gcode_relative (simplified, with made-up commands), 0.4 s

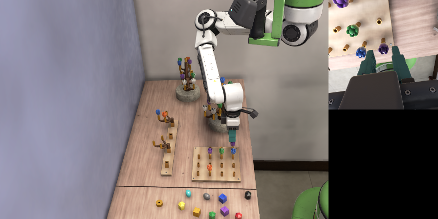R 528 152 102, 0 0 -100, 29 -96 0, 32. Base. Camera 246 1300 1149, 37 -71 -60, -92 -39 -10

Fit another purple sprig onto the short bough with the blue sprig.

G91 G1 X-2.0 Y-0.7 Z-7.0
